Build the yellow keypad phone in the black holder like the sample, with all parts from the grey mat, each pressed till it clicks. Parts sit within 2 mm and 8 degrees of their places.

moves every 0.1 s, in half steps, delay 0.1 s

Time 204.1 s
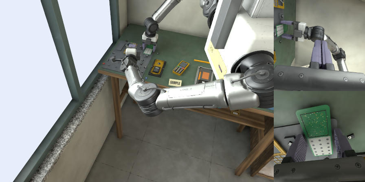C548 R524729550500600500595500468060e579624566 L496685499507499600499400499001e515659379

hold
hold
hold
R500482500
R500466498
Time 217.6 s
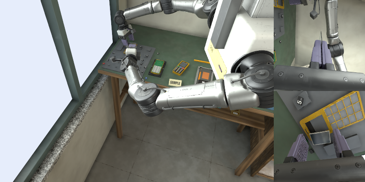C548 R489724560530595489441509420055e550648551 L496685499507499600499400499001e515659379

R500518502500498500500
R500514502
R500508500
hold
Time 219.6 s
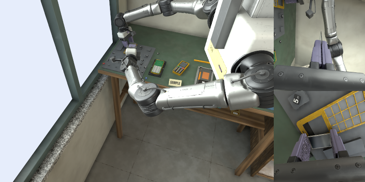C548 R489727560530595489442509419045e548650549 L496685499507499600499400499001e515659379

R509458490501498502500
R521462478501496502500e534464530
R544474459501494506500
R565486441500490508500
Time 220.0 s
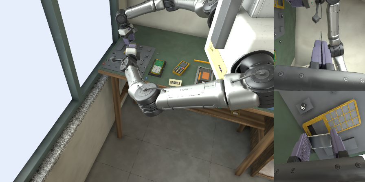C548 R492719557528595491443509418045e553645554 L496685499507499600499400499001e515659379

R580496428502486511500
R586500421502486511500
R586502419502486511500
R585502419499486512500
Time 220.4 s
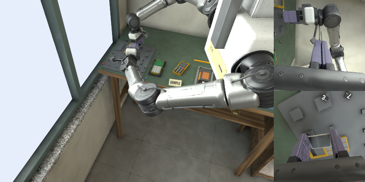C548 R508718541521598496450507413045e567636562 L496685499507499600499400499001e515659379

R585500419499484512500
R586500419499484512500
R586504419499486512500
R584508421499486512500
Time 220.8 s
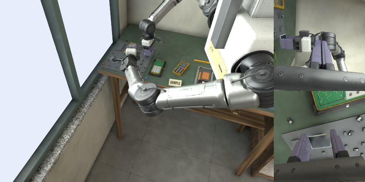C548 R525718524513599498460503408045e575629565 L496685499507499600499400499001e515659379

R569518432500488510500
R553530447500490508500
R532534468499494504500
R516528485
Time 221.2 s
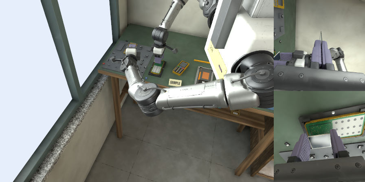C548 R539723511506600499467501405045e577629565 L496685499507499600499400499001e515659379

R505516497
hold
hold
hold
R500502502
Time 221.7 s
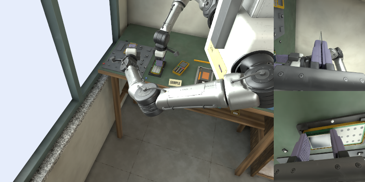C548 R540726510506600499468501405045e577632564 L496685499507499600499400499001e515659379

R500504502
R500506502
R500506500
R500508500
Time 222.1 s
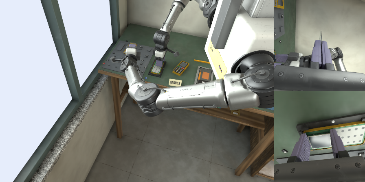C548 R540727511506600499468501405045e577633564 L496685499507499600499400499001e515659379

R500512500
hold
hold
hold
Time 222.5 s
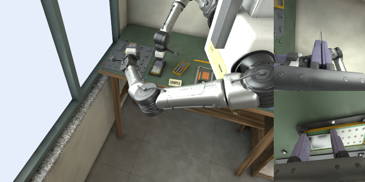C548 R540727511505600499468500405045e577633564 L496685499507499600499400499001e515659379

R500506500
R500502500500500498514
R500500500500500498503
hold
R500502500500500500500
hold
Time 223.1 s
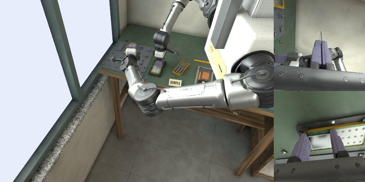C548 R540727511506600499468501405045e577633564 L496685499507499600499400499001e515659379

hold
hold
hold
R500494500
R500488500
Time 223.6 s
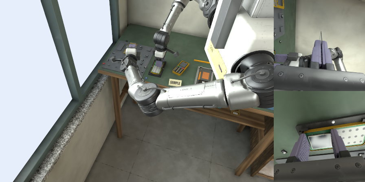C548 R540727511506600499468500405048e577633564 L496685499507499600499400499001e515659379

R491490502503500507500
R483494504504500511500
R485498503502500509500
hold
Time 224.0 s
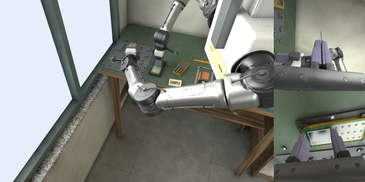C548 R538725511501600500468501405048e577632565 L496685499507499600499400499001e515659379

hold
R500500500500500500464
hold
hold
hold
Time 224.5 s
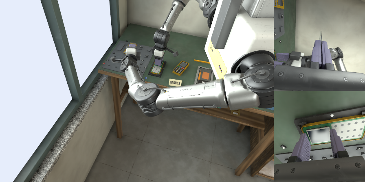C548 R537725511500600500468500405040e577632565 L496685499507499600499400499001e515659379

hold
hold
hold
hold
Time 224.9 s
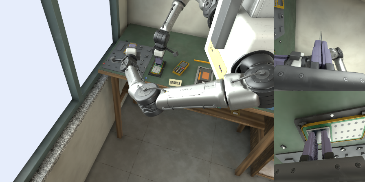C548 R537725511500600500468500405012e577632565 L496685499507499600499400499001e515659379

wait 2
R500506500
R500512500
R500516500
R500514500
R500512500
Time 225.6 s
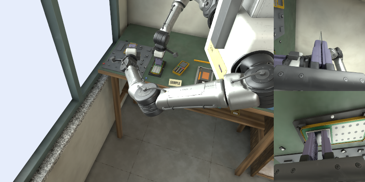C548 R537727511500600500468500405012e577633564 L496685499507499600499400499001e515659379

hold
hold
R502494500
R500476502500498500540
R488468509500488500540
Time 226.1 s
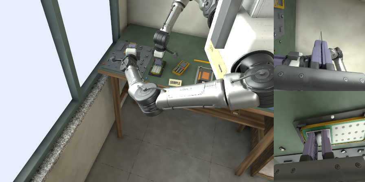C548 R537727511500600500468500405012e577633564 L496685499507499600499400499001e515659379

R475470521500476500540
R452482540500454500540
R431492558500434500540
R414498570500420500540
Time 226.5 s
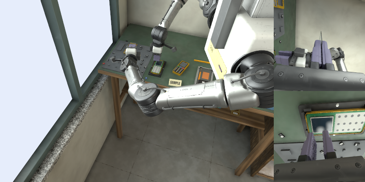C548 R532721516500600500486500401022e577628565 L496685499507499600499400499001e515659379

R409500575500412500534
R407500575500410500500
R409500575500410500500
R409498575500410500500e464524488
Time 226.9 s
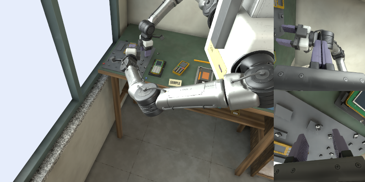C548 R514721531500600500544500410058e574630564 L496685499507499600499400499001e515659379

R411500574502414500500e458526484
R422504564502424500500e458524484
R442510548502440500500e467528484
R464514531502464500500e476518488
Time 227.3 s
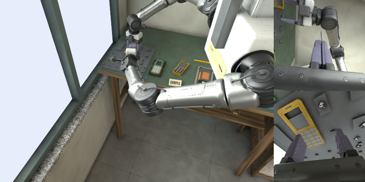C548 R496721546501600500587499451065e566636561 L496685499507499600500400499001e515659379

R486516515500484500500e485510492
R495510505500494500500e495504497
R500504500e502504499
hold
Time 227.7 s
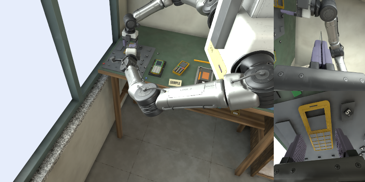C548 R491724551501600500594499467065e562638560 L496685499507499600499400499001e515659379

hold
R500510498
R502520499500500502500
R502524499
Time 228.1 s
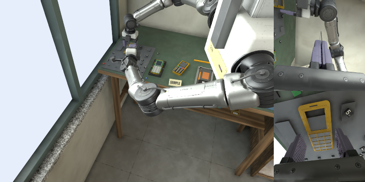C548 R491724550501600500594499467065e562639559 L496685499507499600499400499001e515659379

R502520500
R500512500
R500508500
hold
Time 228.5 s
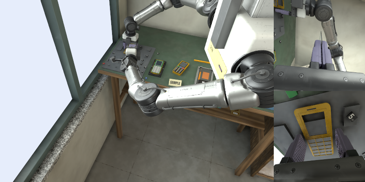C548 R492728550500600500594500467065e562641559 L496685499507499600499400499001e515659379

R500502500
R500500500500500500482
hold
hold
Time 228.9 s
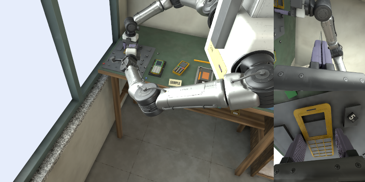C548 R492729550500600500594500467064e562641559 L496685499507499600499400499001e515659379

hold
hold
hold
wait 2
R499482506
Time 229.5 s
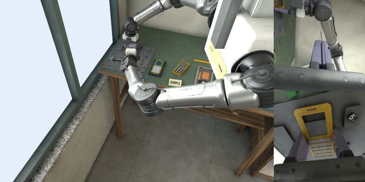C548 R492729550500600500594500467055e562641559 L496685499507499600499400499001e515659379

R502466509
R512460503
R526466487
R546480461
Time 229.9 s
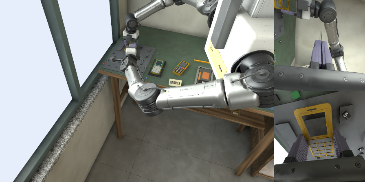C548 R493723551500600500594500467055e564638560 L496685499507499600499400499001e515659379

R565492439
R581498424
R585500417
R586500411
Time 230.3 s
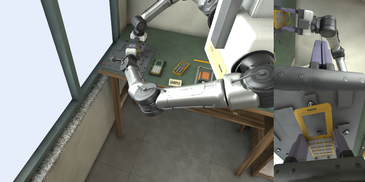C548 R507721538500600500594501467055e571632563 L496685499507499600499400499001e515659379

R587502407500498498500
R586500405
R583502406
R573510416
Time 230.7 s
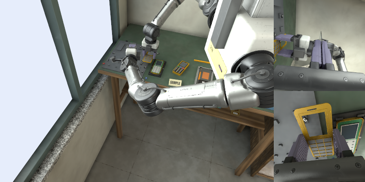C548 R525721518500600501595500468055e575630565 L496685499507499600499400499001e515659379

R558520429
R535524448
R515522469
R503514486
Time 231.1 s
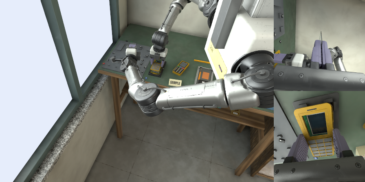C548 R535724505500600501595500468055e574635563 L496685499507499600499400499001e515659379

hold
hold
hold
R500504502
R502506500
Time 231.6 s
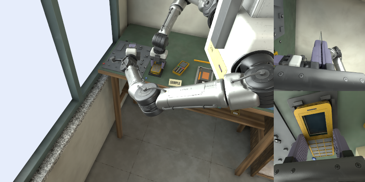C548 R535726504500600500595500468055e573638563 L496685499507499600499400499001e515659379

R502506500
R500506500
R500508500
R500512500
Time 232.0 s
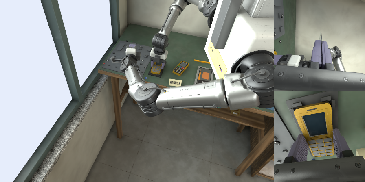C548 R535727504500600500595500468055e573638562 L496685499507499600499400499001e515659379

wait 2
R500506500
R500502500500500500514
R500502500500500500503
hold
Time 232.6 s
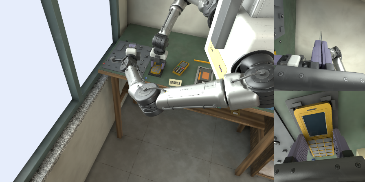C548 R535727504500600500595500468055e573638562 L496685499507499600499400499001e516659379

hold
hold
hold
R500498500
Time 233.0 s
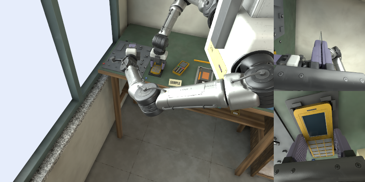C548 R535728504500600500595500468058e573639562 L496685499507499600499400499001e515659379

hold
hold
hold
R502484511
R500462518500500500493
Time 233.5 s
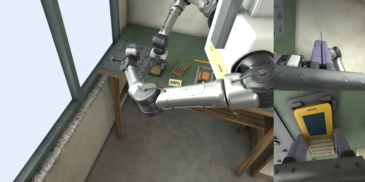C548 R535727504500600500595500468058e573638562 L496685499507499600499400499001e515659379

R495430523
R487406522
R473400518500496500500
R460406515500494500500
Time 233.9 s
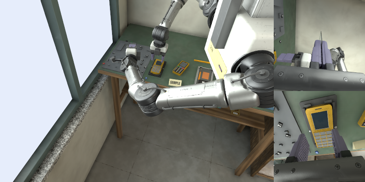C548 R534714508500600500595500468051e577628565 L496685499507499600499400499001e515659379

R452414513500492498500
R448422513500492498500
R445432508500492500500
R443438505500492500500
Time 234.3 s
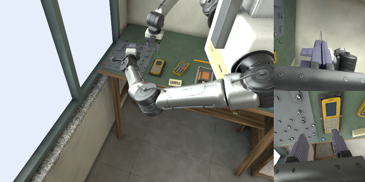C548 R525696511500600500596500473051e578620566 L496685499507499600499400499001e516659379

R444446501500492500500
R443454497500492500500
R444464493500492500500
R445472491502492500500e458526488
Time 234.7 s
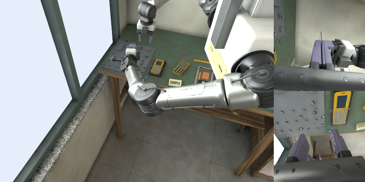C548 R513684512500600500598500478051e573623565 L496685499507499600499400499001e516659379

R445480489502494500500e454528485
R446486485500494500500e453528483
R455496481500494500500e455526481
R466504480500494500500
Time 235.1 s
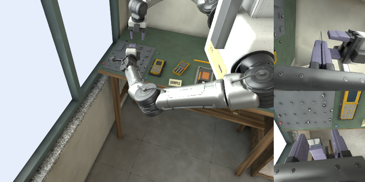C548 R502679510501600501599500483051e564629562 L496685499507499600499400499001e515660379

R480508479
R490508481
R496506489
R499502496
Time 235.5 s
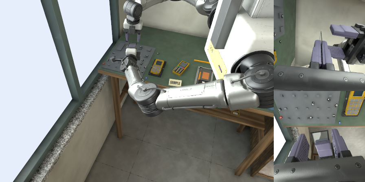C548 R497680505501600501599499486051e558633559 L496685499507499600499400499001e515659379

hold
R500500500
R500502500
R500510498502500499500
R503518497504502499500
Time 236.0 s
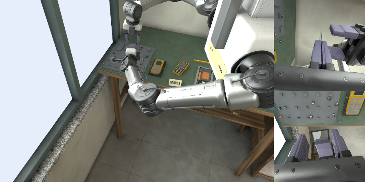C548 R497681505500600501599500486051e557633559 L496685499507499600499400499001e515659379

R503520497
R502518499
R500514500
R500508500
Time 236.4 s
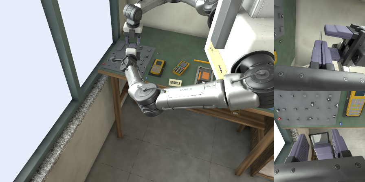C548 R497684504501600503599499485051e557635559 L496685499507499600499400499001e515659379

R500504500
hold
hold
R498500500500500500485
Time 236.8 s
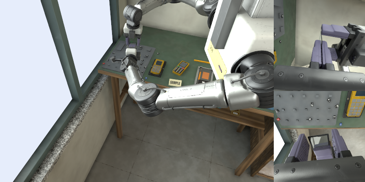C548 R497686504501600503599499485051e557635559 L496685499507499600499400499001e515659379

hold
hold
hold
hold
hold
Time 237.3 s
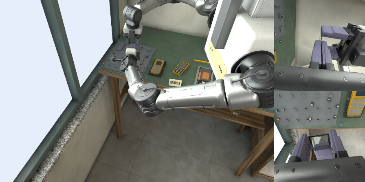C548 R497686504501600503599499485042e556635558 L496685499507499600499400499001e515659379

hold
hold
L500500500500500500515
L500500500500500500513
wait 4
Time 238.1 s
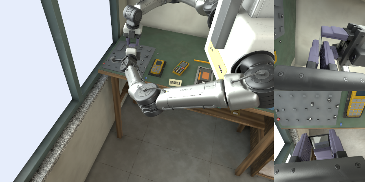C548 R497686504501600503599499485041e556635558 L496685499507499600499400499013e515659379

L500500492
L499500477
R508504502 L496500462
R519514505500502500500 L496500456
